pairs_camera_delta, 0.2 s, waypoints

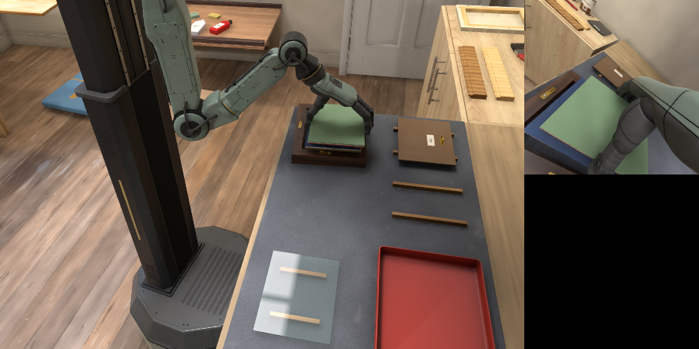R 212 -142 1267, 5 76 64, 99 6 -14, 115, tips 20 -26 140, 28 136 143, 5 135 144, -16 135 140. Base. Camera 831, -4 -74 -67

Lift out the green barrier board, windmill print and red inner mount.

position x=+2 y=+2 z=-6 rotation rx=-0.1 ry=+0.0 rz=+0.0 thumb thumb_x=-1 thumb_y=+35 thumb_z=+8 index index_x=-1 index_y=-24 index_z=+7 middle middle_x=+0 middle_y=-11 middle_z=+2 ring ring_x=+0 ring_y=-3 ring_z=+1 | base forward=+0 left=+0 turn_left=+0.0
